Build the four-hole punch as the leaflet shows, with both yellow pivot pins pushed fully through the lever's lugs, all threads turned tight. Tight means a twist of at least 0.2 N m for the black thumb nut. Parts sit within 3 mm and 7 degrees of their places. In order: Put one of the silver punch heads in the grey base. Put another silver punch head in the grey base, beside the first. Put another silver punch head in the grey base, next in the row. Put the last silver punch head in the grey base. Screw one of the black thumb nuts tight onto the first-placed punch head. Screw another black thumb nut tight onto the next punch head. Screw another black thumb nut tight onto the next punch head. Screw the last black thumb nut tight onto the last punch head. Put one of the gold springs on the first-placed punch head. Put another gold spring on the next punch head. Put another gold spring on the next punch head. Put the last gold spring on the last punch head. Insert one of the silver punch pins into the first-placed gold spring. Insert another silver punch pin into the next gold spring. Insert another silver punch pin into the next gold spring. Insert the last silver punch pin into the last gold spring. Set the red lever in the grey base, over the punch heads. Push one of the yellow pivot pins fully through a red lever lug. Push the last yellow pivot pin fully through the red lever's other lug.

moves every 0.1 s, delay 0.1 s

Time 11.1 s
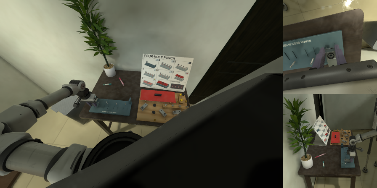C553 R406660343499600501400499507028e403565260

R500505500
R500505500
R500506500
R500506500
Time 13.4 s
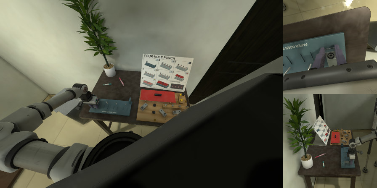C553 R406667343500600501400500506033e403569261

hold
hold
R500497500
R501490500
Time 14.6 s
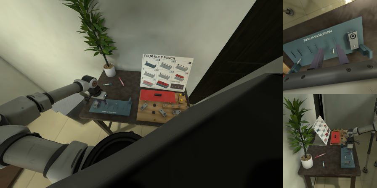C553 R435652344499600501403499526039e405558266

R556499502499511500500
R557500501499512500500
R557500501500512499500
R557500501500511499500
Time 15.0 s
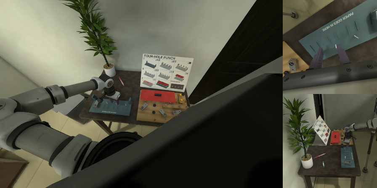C553 R455652345499600500408499539039e409557278

R557500502500511500503
R557500502500511500500
R556501501500511500500
R556501501500511499500
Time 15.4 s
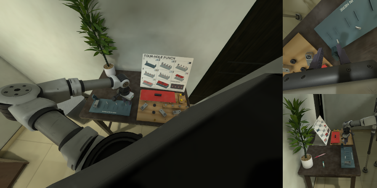C553 R479652346500600501415499553042e416559294

R556502502500511499500
R554505502500511500500
R544509501499509500500
R526514501
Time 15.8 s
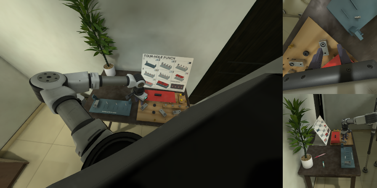C553 R503654346500600500425500567042e427562309

R509514501500502500500
R501509500
hold
R500500500
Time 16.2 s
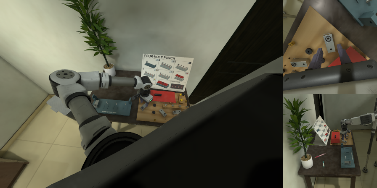C553 R505658346500600500427500568042e429565312

hold
R500502500
R500508500
R500514500501499499500
R500520500
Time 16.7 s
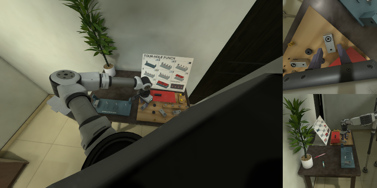C553 R505660347500600500427500568042e429567312

R500523500
R501520500
R501514500
R500507500
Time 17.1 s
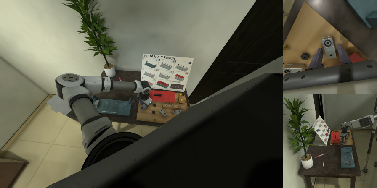C553 R505668347500600501426500567042e430571313

hold
hold
R500500500500500500478
hold
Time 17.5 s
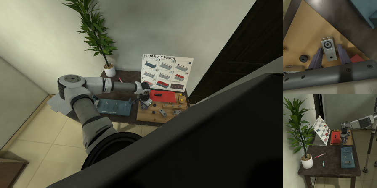C553 R505669347500600501426500567042e430572313

hold
hold
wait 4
R500492500
R498483500
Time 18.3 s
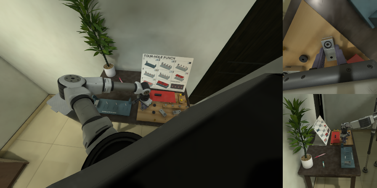C553 R505669347500600501426500567028e430571313

R491469501500498500500
R482460501500496500500
R469460501500493501500
R459468502500490501500
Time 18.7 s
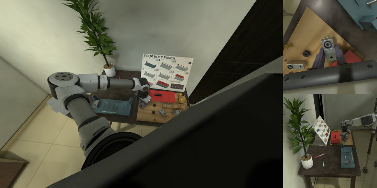C553 R500656347500600501424500565028e425562306

R451479502500488500500
R446487503500488500500
R444493503500487500500
R444497503500487500500
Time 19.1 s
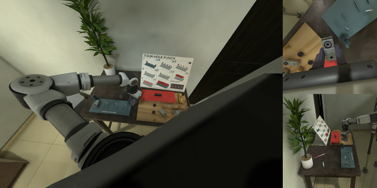C553 R477648348500600501413499549028e415556290

R444499502500487500500
R444500502500487500500
R444500502500487500500
R444501503500486501500
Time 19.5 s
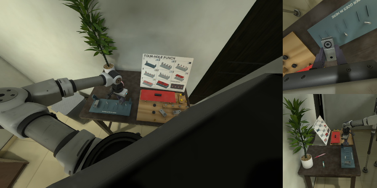C553 R454648348500600501405500532028e409556277

R444502503500486501500
R445504503500487501500
R451511502500489500500
R461518502500491500500
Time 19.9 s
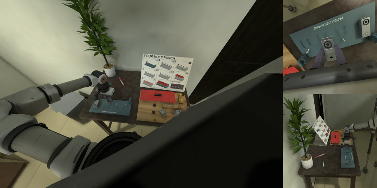C553 R432650349500600501401499514028e406557269

R478521501
R492518500500498501500
R500510500
R501504500
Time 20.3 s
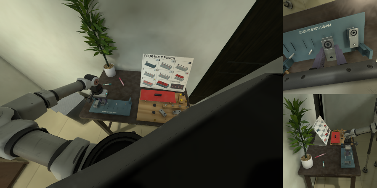C553 R426657349499600501400499510028e405562269

hold
hold
hold
R500501501
R500504501
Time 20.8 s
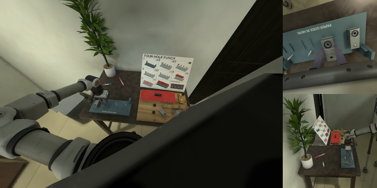C553 R426658350499600501400499510028e405562269

R500506501
R500506500
R500505500
R500505500
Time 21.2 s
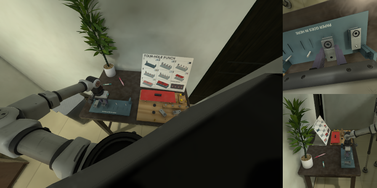C553 R426660350499600501400499510028e405563270

R500506500
R500506500
R500506500
R500505500
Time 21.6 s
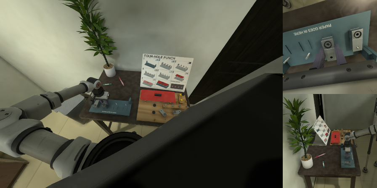C553 R426662350499600501400499510028e405565270

R500505500
R500505500
R500506500
R500506500
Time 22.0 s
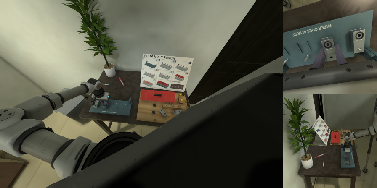C553 R426665350499600501400499510028e405566271

R500506500
R500506500
R500505500
R500505500
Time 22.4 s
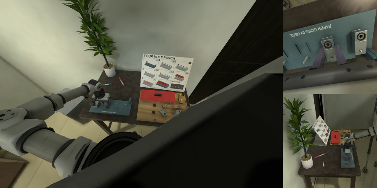C553 R426671350499600501401499510028e405571271

R500500500
hold
hold
hold
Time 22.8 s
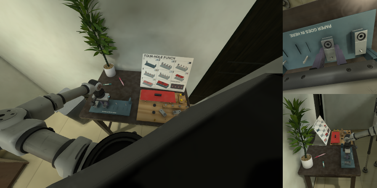C553 R426666350499600501400499510028e405567271

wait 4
R500501500
R501501499
hold
hold
hold
R500500500
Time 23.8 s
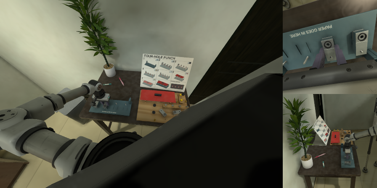C553 R427667350499600501400499510028e405567271

hold
R500502501
R500503501
R500503500
hold
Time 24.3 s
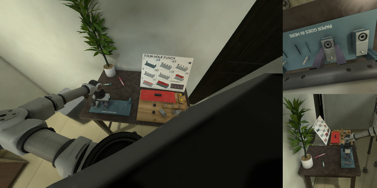C553 R427667350499600501400499510028e405568272

hold
R500500500
hold
hold
hold
R500500500500500500510
R500500500500500500508
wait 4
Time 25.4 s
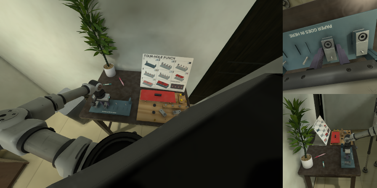C553 R427667350499600501400499510036e405568272

hold
R500494500
R502487499500499500500
R512476498500497500500
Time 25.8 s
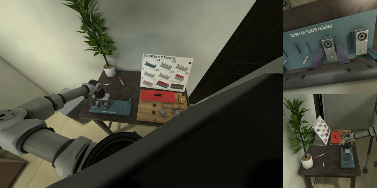C553 R427664350499600501400499509036e405566271

R525469496500495500500
R539474495500493500500
R549487493500491500500
R556496492500490499500
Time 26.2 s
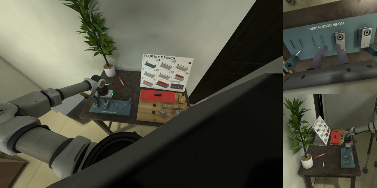C553 R441660348499600501400499500036e406563273

R557499492499490499503
R557500492499490500500
R557500492499490500500
R556500492500490500500
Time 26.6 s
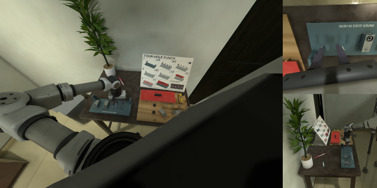C553 R467659344499600500401499484039e410562283

R556500492500490499500
R557500493500490500500
R557500493500489500500
R557500493500489500500
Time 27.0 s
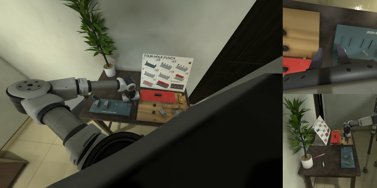C553 R490660341499600501405499470039e418564297

R556500492500490499503
R557500492499490499500
R556500492499490500500
R556500493500490500500
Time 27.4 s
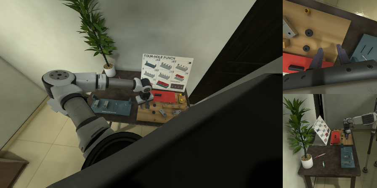C553 R511655339499600500409499458041e431564313

R556500493500490500500
R555501493500490500500
R552503493500490500500
R538506495500493499500
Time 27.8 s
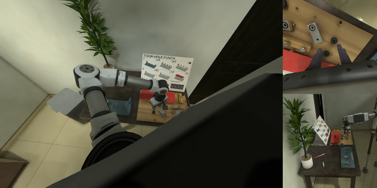C553 R536656336499600500417499444042e448568326

R523508497500496499500
R510507498
hold
hold
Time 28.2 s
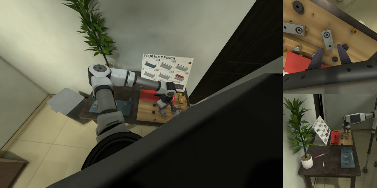C553 R540658335500600500418500442042e454571329

hold
R501506501501500500500
R502512502
R501520501
R500523501
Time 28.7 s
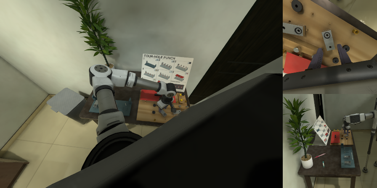C553 R540666335500600501418500443042e455577329

R500521500
R501516500
R500509500
hold
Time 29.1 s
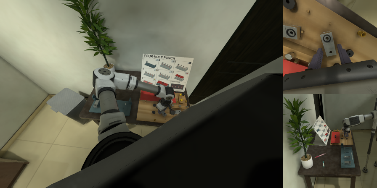C553 R540670336500600501418500443042e456577330

hold
R500500499500500500477
hold
hold
